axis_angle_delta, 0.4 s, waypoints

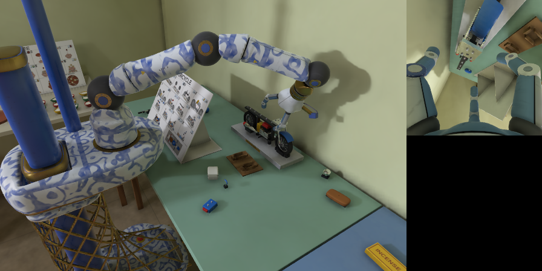R 610 -184 184, 5 58 -81, -100 7 -1, 107, tips 0 -76 147, 47 27 147, -47 27 147. Base. Camera -48 -833 674, 40 74 -54, 87 -49 -3

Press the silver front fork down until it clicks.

position: 0.0 0.0 0.5; rotation: 0.70 0.28 0.65 0.1; gripper: 10.7; thumb: 0.0 0.7 0.0; index: 0.2 0.2 -0.1; middle: -0.3 0.1 0.0
base: 0.0 0.0 0.0
